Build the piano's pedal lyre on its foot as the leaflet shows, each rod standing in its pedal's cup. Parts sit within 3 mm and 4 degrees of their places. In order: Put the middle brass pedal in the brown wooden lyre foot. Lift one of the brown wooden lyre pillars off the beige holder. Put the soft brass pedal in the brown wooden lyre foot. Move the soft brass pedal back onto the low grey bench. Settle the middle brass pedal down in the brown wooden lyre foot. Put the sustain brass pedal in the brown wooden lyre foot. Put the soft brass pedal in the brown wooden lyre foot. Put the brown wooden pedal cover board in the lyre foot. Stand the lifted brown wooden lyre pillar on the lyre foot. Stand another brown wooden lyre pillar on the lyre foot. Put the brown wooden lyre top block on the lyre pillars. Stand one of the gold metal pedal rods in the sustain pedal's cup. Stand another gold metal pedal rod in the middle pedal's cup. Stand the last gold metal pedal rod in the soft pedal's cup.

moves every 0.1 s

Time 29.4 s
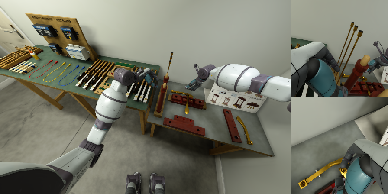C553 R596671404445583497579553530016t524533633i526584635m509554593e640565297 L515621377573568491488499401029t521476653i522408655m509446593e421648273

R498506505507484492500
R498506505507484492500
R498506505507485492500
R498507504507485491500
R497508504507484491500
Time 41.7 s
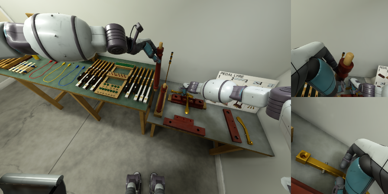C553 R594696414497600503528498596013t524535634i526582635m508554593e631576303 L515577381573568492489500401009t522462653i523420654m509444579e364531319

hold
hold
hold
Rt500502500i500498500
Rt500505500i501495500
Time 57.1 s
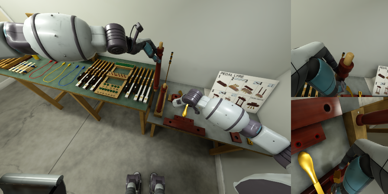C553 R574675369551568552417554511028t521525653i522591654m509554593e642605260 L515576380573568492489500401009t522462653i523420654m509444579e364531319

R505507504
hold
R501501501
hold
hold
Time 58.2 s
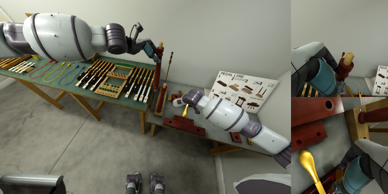C553 R575676370551568552417554511020t522530653i523586655m509554593e642605260 L515576380573568492489500401009t522462653i523420654m509444579e364531319

Rt500504500i500496500
Rt500504500i500496500
Rt500504500i500496500
Rt499504500i500496500
Rt499499500i500496500
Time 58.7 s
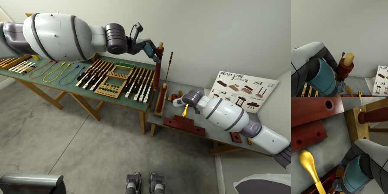C553 R575676370551568552417554511012t521535653i523580655m509554593e642605260 L515576380573568492489500401009t521462653i523420654m509444579e364531319

Rt500498500i500496500
Ri500496500
Ri500496500
Ri500495500
Rt500505499i500497499
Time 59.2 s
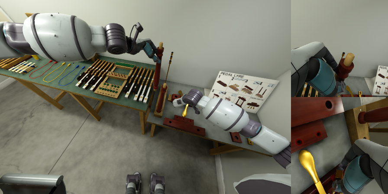C553 R575676370551568552417554511012t521533654i524575655m509554593e642605260 L515576380573568492489500401009t521462653i523420654m509444579e364531319

Rt501515497i502488496m500500497
Rt502525493i503480492m500499496
Rt503526492i504477491
Rt503526492i505476491m500500496
Rm500500496 Lt504477492
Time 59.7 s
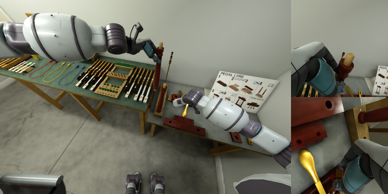C553 R575676371551568552417554511007t521536653i526574655m509554588e642605260 L515576380573568492489500401009t521462653i523420654m509444579e364531319

Rm500500496
Ri501476490m500500496
hold
R499498502500499501500m500500496
R499494504500499503500
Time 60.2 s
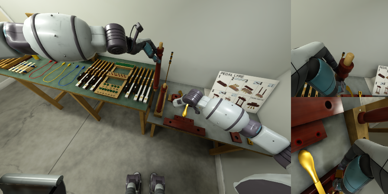C553 R575676370551568552417554511007t522536653i525574655m509554583e642605260 L515576380573568492489500401009t521462653i523420654m509444579e364531319

R499489505500499504500t503526492m500501497
R499487506500498505500
R499485507500498506500
R499483507500498506500m500501499
R500480510500498508500
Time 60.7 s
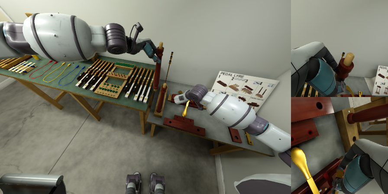C553 R574668374542573554411545509008t522536653i525574655m509555579e644602260 L515576380573568492489500401009t521462653i523420654m509444579e364531318

R501477513500498509500e508485503
R503474516500499511500
R504473519500500512500
R506474520500500512500
R508474523500501512500
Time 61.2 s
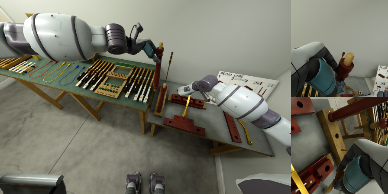C553 R576655384526580554404526508008t522536653i525574655m509556579e647596262 L515577380573568492489500401009t521462653i523420654m509444579e364531319

R509476523500502512500
R510478524501503512500
R512480525501503512500
R513482525501504512500
R514484526502505511500
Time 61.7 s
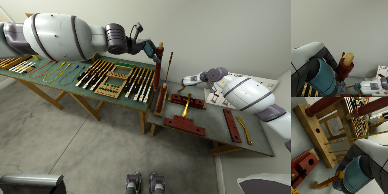C553 R581645397512584553401505514008t522536653i525574655m509556579e646594265 L515577380573568492489500401009t521462653i523420654m509444579e364531319

R515486526502506510500
R515486524502506509500
R514485522502507509500
R511482517502508507500
R507479512502508504500
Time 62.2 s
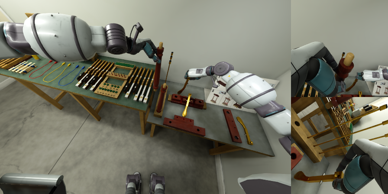C553 R588638408505584554404489526008t522536653i525574655m509556579e644596268 L515577380573568492489500401009t521462653i523420654m509444579e364531318

R504478508501507503500
R503481507501507502500e503492502
R503485506501506502500e503493502
R502489504501504502500
R501495501
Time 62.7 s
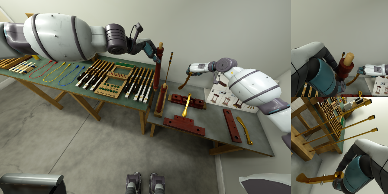C553 R590630411507584554408485536008t522536653i525574655m509556579e645593269 L515577381573568492489500401009t521462653i523420654m509444579e364531318

hold
hold
Lt505477493i504525491
R500498499
R503497497500500499500
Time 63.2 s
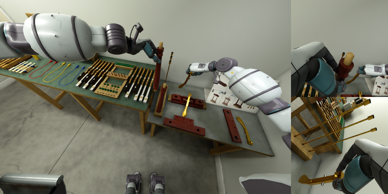C553 R590630412507583555408485535008t522536653i525574655m509556579e645593269 L515577380573568492489500401010t522462653i523421654m509444579e364531319

R507496496
R512494494500500499500
R515492493500500499500
R519490492500500498500
R523490491500500498500
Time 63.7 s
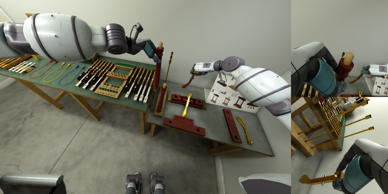C553 R598627408510583554407488536008t522536653i525574655m509556579e649590266 L515577381573568492489500401010t522462653i523421654m509444579e364531318

R527488489500500498500
R531487487499500497500
R533486485499500497500
R533487483499500497500
R530488479498499498500
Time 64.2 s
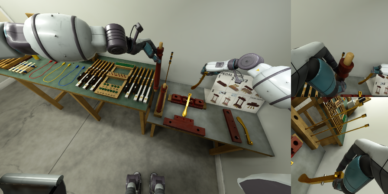C553 R614621401514584553407493535008t522536653i525574655m509556579e655582258 L515577381573568492489500401010t522462653i523421654m509444579e364531319

R527490474497499499500
R523493468497500499500
R518495464496500500500
R515496462495500501500
R513497461495500501500t504526491i503477491
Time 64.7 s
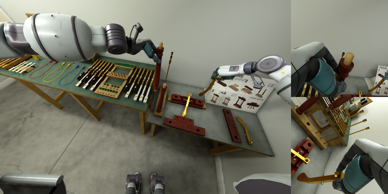C553 R624619383514587547407495536008t522536653i525574655m509556579e663569243 L515577381573568492489500401010t522462653i523421654m509444579e364531319

R512499460495500501500
R512499460495500502500
R512498461495500502500
R512499461495500502500
R510501461496500501500
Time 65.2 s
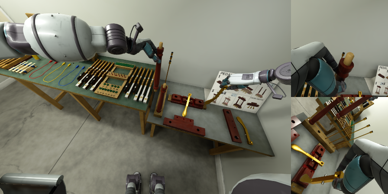C553 R630619363512591540407496536008t523536653i524574655m509556579e668544229 L515577381573568492489500401010t522462653i523421654m509444579e364531319

R508503462496500501500
R507505463495500502500 Lt502477492
R505506464495500502500
R503508466496499501500
R502509467496499501500e497482487
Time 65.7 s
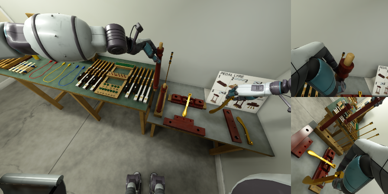C553 R633623345510593535407497536008t523536653i524574655m509556579e667519222 L515577381573568491489500401009t521462653i523421654m509444579e364531319

R501510467496500502500t501525492e497485488
R501510467496500502500
R501510468496500501500
R500510468496500501500
R500510468496500501500
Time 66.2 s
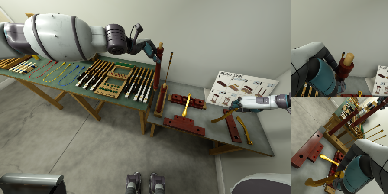C553 R634629327508596528407497536008t522536653i524574655m509556579e665512217 L515577381573568492489500401009t521462653i523421654m509444579e364531319

R500510468496500501500
R501510468496500501500 Lt504477493
R501510469496500501500
R500509471496500501500
R500508474496500501500
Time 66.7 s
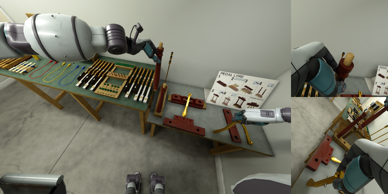C553 R634635312506597522407498537008t522536653i524574655m509556579e663506212 L515577381573568492489500401010t522462653i523421654m509444579e364531319

R501506478e497495493
R500505482498499500500e498498494
R500503486498499500500e499498496
R500501491498500500500
R500501494
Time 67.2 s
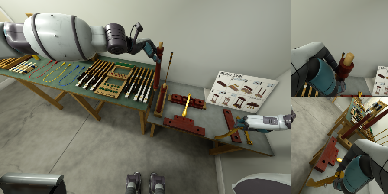C553 R634638303506598519407499536008t522536653i524574655m509556579e663505210 L515577381573568492489500401010t522462653i523421654m509444579e364531319

hold
R500498500
hold
hold
R501500503
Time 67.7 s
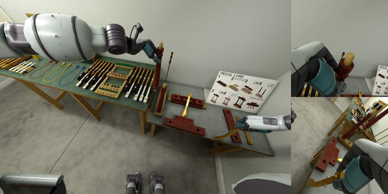C553 R634639303506598518407499536008t522536653i524574655m509556579e663505210 L515577381573568492489500401010t522462653i523421654m509444579e364531319

R502501508
R503503513
R505505516
R505506517
R506505518501500500500
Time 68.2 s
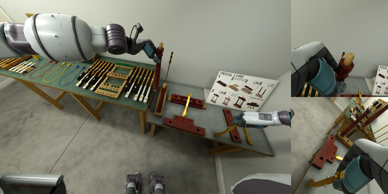C553 R636641309506598518407499536008t522536653i524574655m509556579e665510214 L515577381573568492489500401010t522462653i523421654m509444579e364531319

R506503520
R506502520502499499500
R507504522503499499500
R508504524504500499500
R508506526504500500500
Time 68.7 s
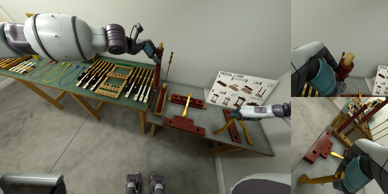C553 R640643322506597523407498535008t521536653i524574655m509556579e667518218 L515577381573568492489500401010t522462653i523421654m509444579e365531319

R509507527504499499500
R509509528504499499500
R509511529504500499500
R509514528505500499500
R509517527505499499500
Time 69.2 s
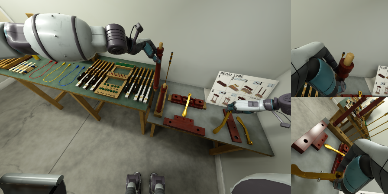C553 R645650337506595529406496534008t521536653i524574655m509556579e668533224 L515577381573568492489500401010t522462653i523421654m509444579e364531319

R508520526505499499500
R508522524505500499500
R507524522505500500500
R506525520506500499500
R505525518505500499500
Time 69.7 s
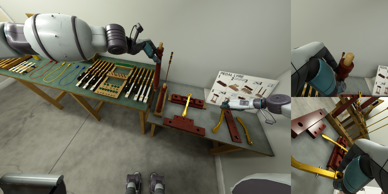C553 R649661349506593537406494532008t521536653i524574655m509556579e668551230 L515577381573568492489500401010t522462653i523421654m509444579e364531319

R505525516505501499500
R504525514505501499500
R503525512505500499500
R503525510504500499500
R503525509504500499500
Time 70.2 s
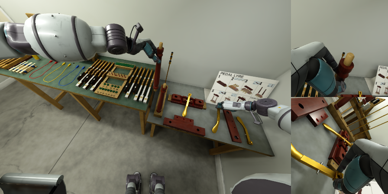C553 R651675357507590544406492532008t521536653i524574655m509556579e665565235 L515577381573568492489500401010t522462653i523421654m509444579e364531319

R502523507504500499500e495518507
R501520505503501500500
R500517504503501500500
R500516503503501499500
R500514501503500499500
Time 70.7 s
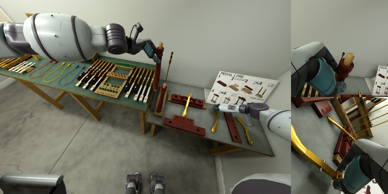C553 R652685360508587548406490532008t521536653i524574655m509556579e662575237 L515577380573568492489500401010t522462653i523421654m509444579e364531319

R500511501
R500510501502500500500
R500509501
R500509500501501499500
R499507500501501499500
